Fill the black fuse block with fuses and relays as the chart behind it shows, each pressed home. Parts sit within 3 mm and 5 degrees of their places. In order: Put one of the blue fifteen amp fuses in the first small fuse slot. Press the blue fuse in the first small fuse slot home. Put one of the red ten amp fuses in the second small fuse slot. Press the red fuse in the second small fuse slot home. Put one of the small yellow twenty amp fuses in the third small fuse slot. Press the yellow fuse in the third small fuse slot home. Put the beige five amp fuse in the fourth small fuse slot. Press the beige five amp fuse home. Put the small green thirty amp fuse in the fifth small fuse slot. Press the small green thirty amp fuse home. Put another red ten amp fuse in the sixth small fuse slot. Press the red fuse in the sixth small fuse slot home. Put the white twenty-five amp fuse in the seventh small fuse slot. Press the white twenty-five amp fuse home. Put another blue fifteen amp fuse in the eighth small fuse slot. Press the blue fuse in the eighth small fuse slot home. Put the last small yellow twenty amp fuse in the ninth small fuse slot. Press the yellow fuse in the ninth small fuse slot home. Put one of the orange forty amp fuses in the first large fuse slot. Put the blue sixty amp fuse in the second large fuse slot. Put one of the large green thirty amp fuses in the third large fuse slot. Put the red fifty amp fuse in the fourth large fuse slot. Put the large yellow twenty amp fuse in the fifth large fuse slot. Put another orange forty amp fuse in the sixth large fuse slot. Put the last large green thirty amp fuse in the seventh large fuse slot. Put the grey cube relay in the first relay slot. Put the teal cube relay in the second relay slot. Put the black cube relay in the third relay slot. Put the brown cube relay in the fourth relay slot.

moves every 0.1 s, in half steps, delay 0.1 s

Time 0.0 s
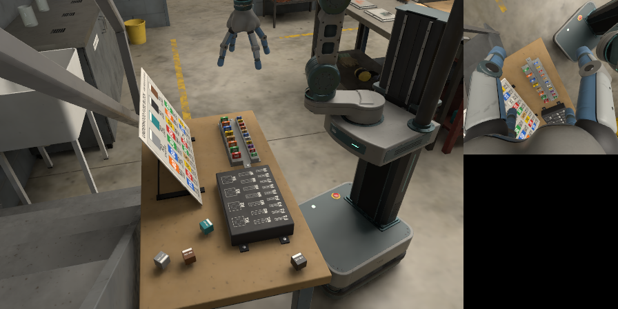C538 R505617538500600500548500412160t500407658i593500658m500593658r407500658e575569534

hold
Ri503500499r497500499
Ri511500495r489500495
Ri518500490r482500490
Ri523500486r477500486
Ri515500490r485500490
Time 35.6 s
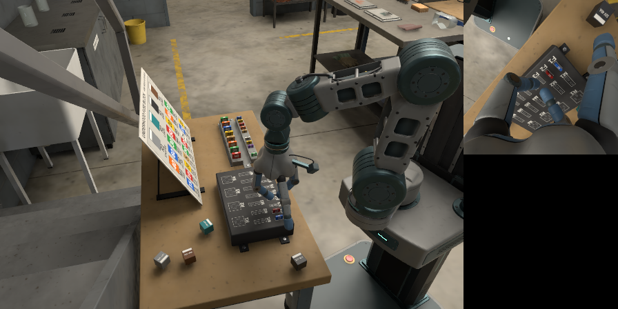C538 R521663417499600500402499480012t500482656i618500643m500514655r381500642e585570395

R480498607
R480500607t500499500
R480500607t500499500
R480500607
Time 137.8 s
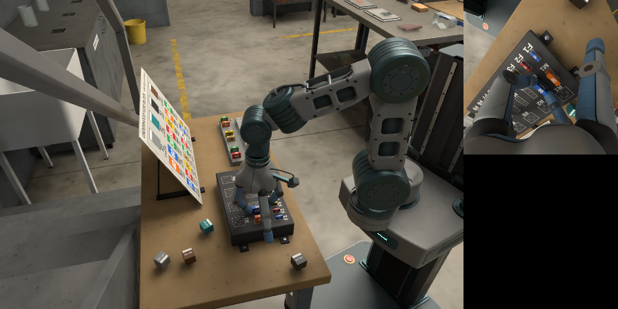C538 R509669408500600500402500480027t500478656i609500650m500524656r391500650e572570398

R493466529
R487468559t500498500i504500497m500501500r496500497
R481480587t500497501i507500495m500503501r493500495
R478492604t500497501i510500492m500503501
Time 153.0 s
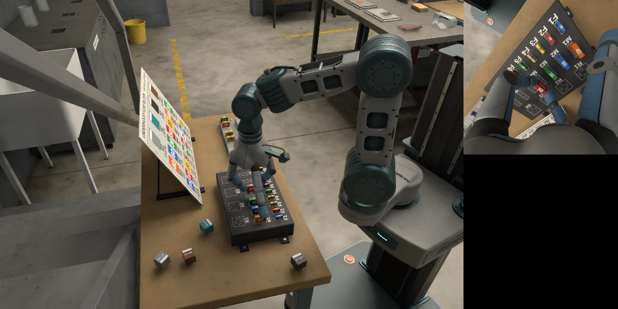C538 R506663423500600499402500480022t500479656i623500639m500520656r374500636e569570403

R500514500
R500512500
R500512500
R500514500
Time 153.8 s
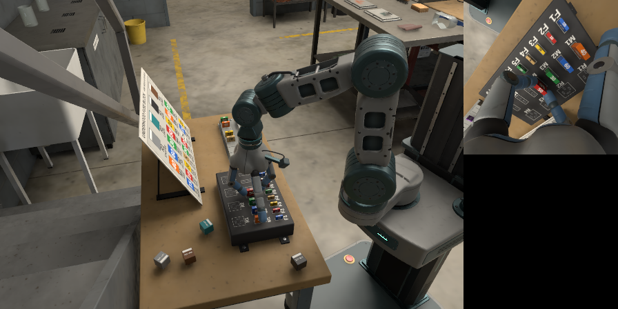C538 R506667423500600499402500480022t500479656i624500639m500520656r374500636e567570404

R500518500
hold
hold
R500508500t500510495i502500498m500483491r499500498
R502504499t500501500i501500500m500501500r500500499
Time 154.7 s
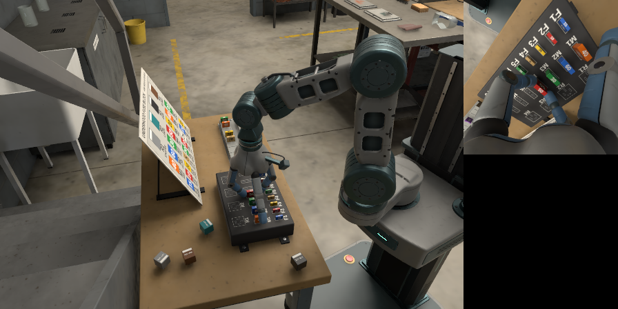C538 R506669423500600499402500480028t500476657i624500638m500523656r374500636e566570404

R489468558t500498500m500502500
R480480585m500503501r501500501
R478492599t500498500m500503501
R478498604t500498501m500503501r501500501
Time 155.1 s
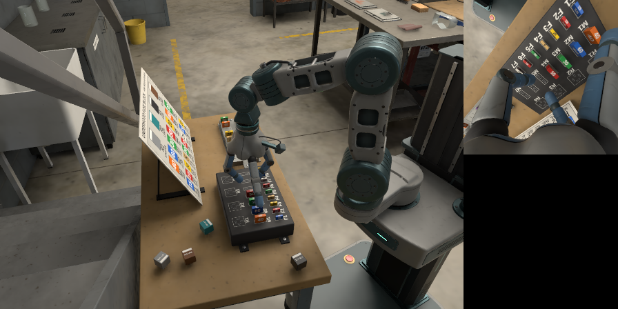C538 R504663435500600499402500480033t500473657i624500638m500526656r374500636e564570408

R480500603r501500501
R478502604i500500499
R478500604503500501500
R480500603
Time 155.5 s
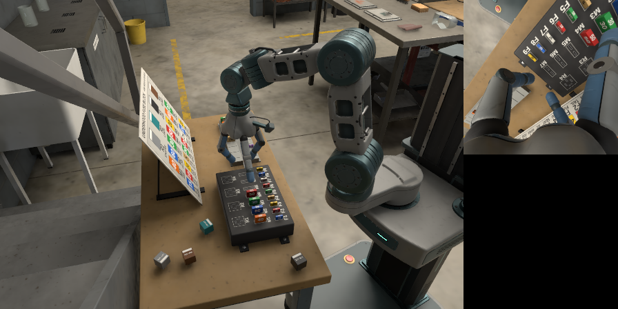C538 R499662457501600498402500480038t500471658i623500639m500528657r375500638e555571420

R480500603
R478500604i499500501
R478500604i499500502
R480502603
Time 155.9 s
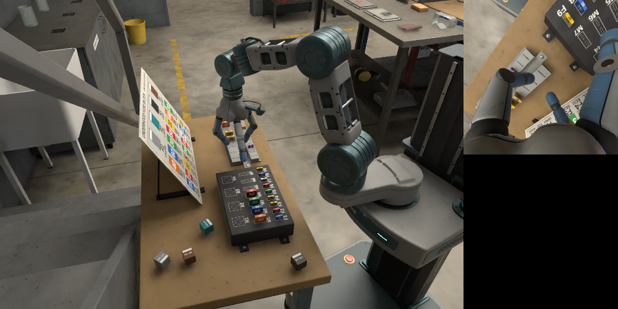C538 R495662480501600499402501480038t500471658i623500638m500528657r376500638e546575435

R479506601i501500499
R480512595
R485528575
R490540550502500503500
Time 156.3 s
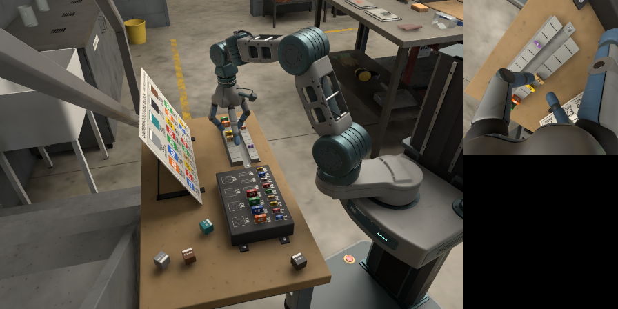C538 R490664501501600499402501480038t500471658i623500639m500528657r376500638e539581452

R494540523
R499534506
R500528500
R499524498
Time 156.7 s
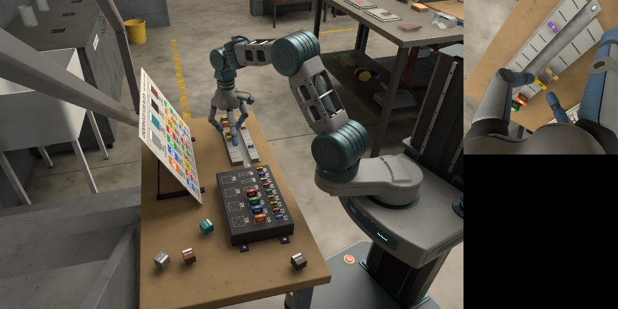C538 R489672508500600500402500480038t500471658i624500638m500528657r376500638e536584459

R499514498
hold
R502500499
hold
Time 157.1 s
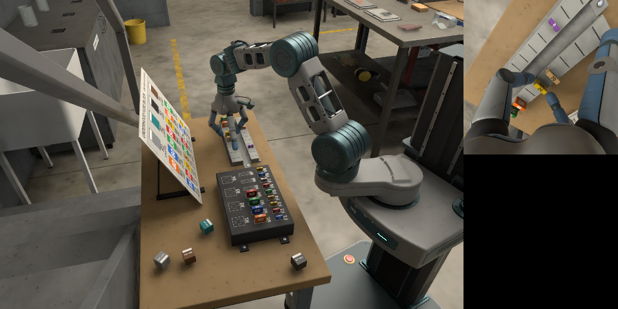C538 R489675508500600500402500480038t500471658i624500638m500528657r376500638e535585459

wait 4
Rt500505500m500496500
hold
Rt500505500m500496500
Rt500505500m500496500
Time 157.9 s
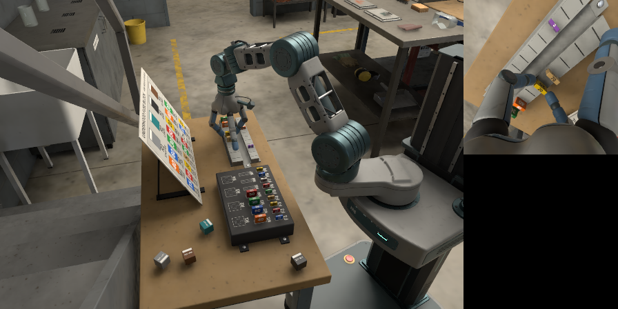C538 R489675508500600500402500480031t500475658i624500638m500525657r376500638e535585459

Rt500501500m500498500
Rt500505498i499500501m500494498r501500501
Rt500509495i496500503m500486493r504500504
Rt500514493i493500506m500479490r507500506
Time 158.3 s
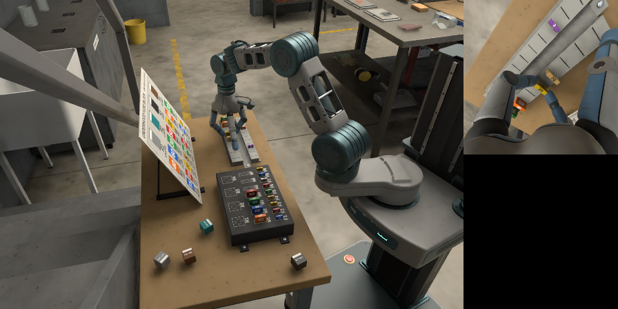C538 R489675508500600500402500480026t500478657i624500639m500523657r376500638e535585459

Ri493500506m500480490r507500506
Ri493500505r507500506
Ri493500505r507500505
Ri493500505r507500505
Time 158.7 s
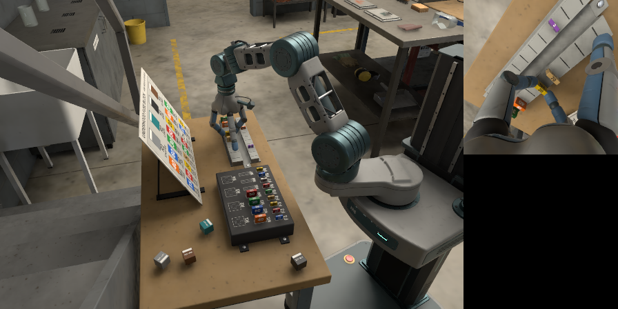C538 R489675508500600500402500480023t500479656i615500645m500522657r384500645e535585459

Ri493500505r507500505
R500492500t500518490i493500505m500472483r507500505
R500476500t500521488i493500504m500467479r507500504
R503454493t500521488r503500502
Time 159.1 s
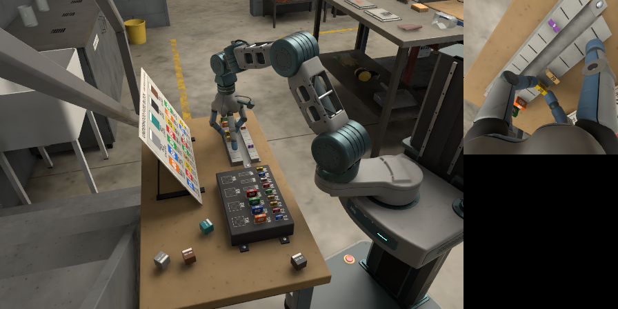C538 R489674508500600500402500480023t500480656i607500651m500522656r392500651e535585459

R504436481i496500502m500467478
R508438454i495500502r502500501
R515458422i495500502r501500501e524474431
R521480402
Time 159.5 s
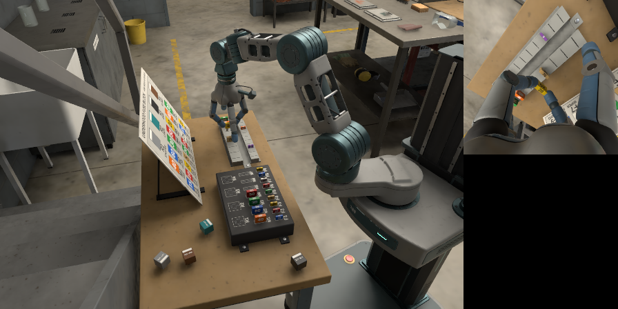C538 R490662501499600500402499480022t500480656i601500654m500522656r395500653e539580453

R522494393i497500501r501500500
R522500396i498500501r497500498
R522500396
R522498393r501500500
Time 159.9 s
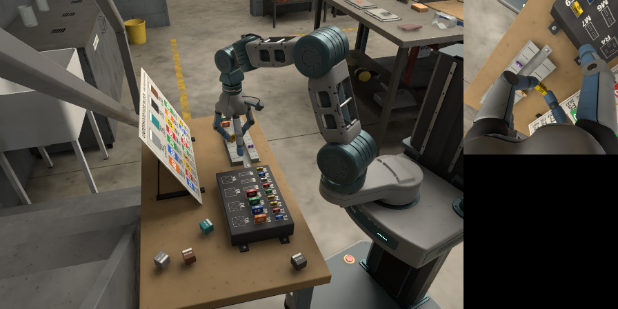C538 R495660479499600500402499480022t500480656i597500655m500522656r395500652e546575435

R522498393
R523500395
R521500395m500466478r504500502
R521500395r505500502
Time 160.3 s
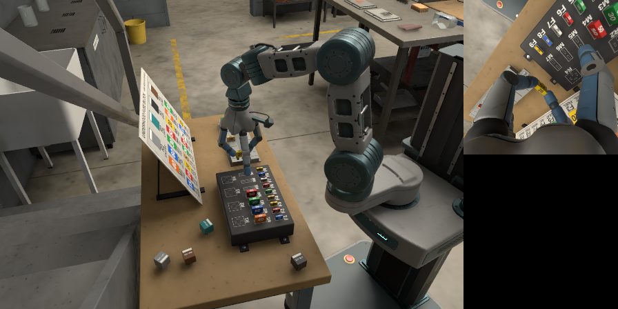C538 R500660456499600500402499480022t500480656i597500656m500522656r396500653e556571420

R522500396
R519504410t500520489r504500502
R515508429
R509512456
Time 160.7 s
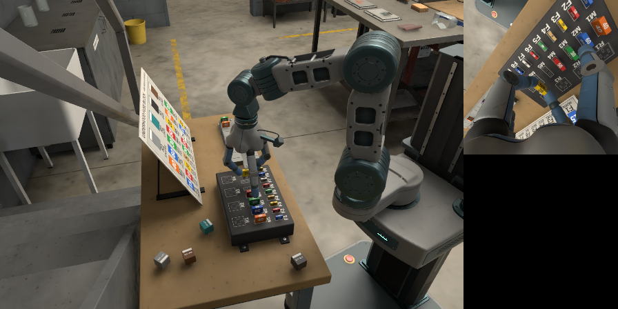C538 R504661435499600501402499480022t500480656i597500656m500522656r401500655e565570408

R504514481
R501510494
hold
hold
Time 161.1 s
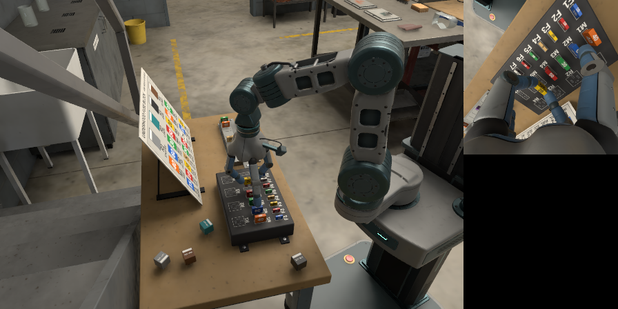C538 R505663431500600500402500480022t500480656i597500656m500522656r402500656e566570406

Rt500519491i508500496r491500495
Ri514500492r486500492
Ri514500492r486500492
Rt500520490i514500491r486500491
Rt500521489i513500490m500468479r489500492
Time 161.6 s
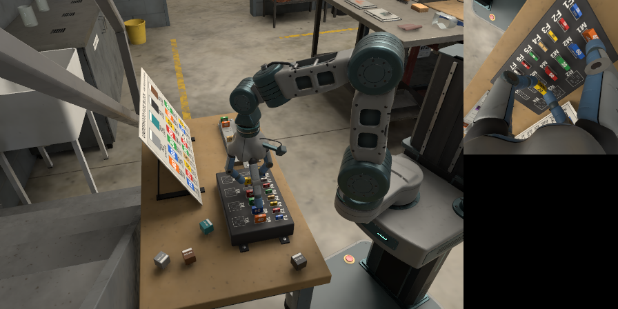C538 R505663431500600500402500480022t500479657i610500649m500520656r389500649e566570406

Ri512500490
Ri511500491r495500495
Ri507500494r495500495
hold
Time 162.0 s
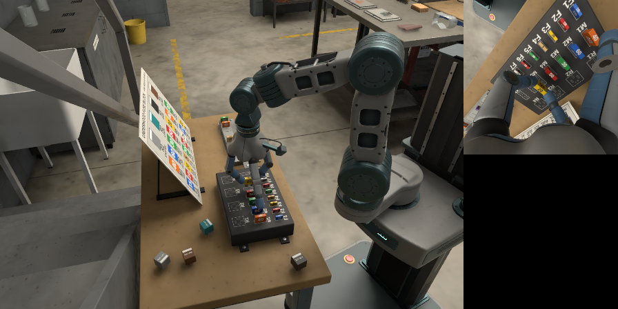C538 R505663431500600500402500480022t500479657i624500638m500520656r380500641e566570406

hold
R498506501
R498510501
R500512500
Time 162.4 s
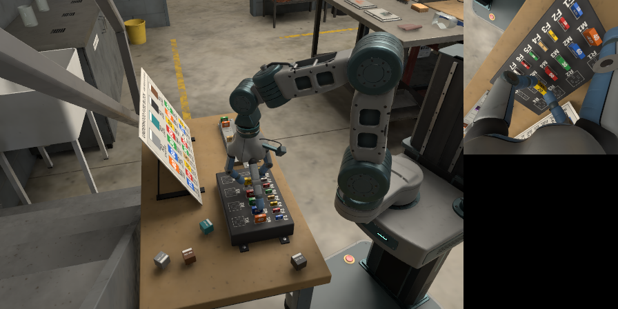C538 R505664431500600500402500480022t500479657i626500636m500520656r377500638e566570406

R500514500
R500514500
R500514500
R500516500
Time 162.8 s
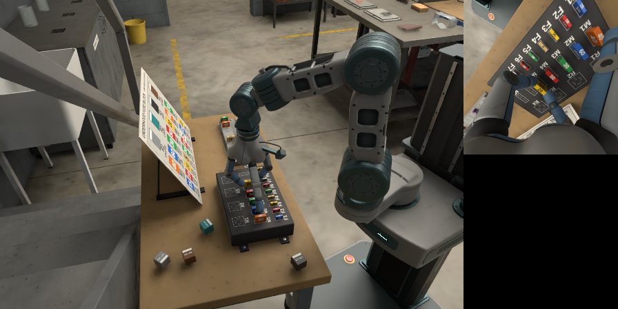C538 R505666431500600500402500480022t500479657i626500636m500520656r377500638e565570406

R500518500
R500520500
R500522500
R500518500
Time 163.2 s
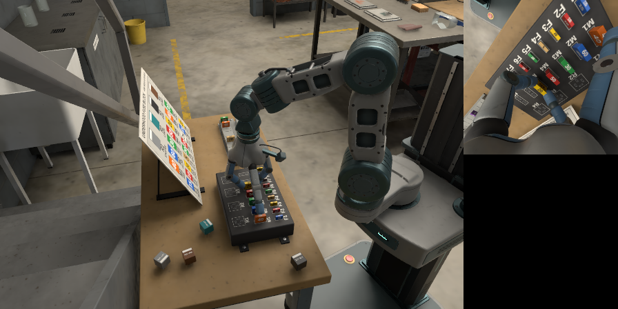C538 R505668431499600500402499480022t500479657i626500636m500520656r377500638e564570407

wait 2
R500508500t500511495m500483491r499500499
R500504500t500500501m500500501r499500500
R500502500t500498500m500502500r501500500
R499498503t500496500m500504500r501500501
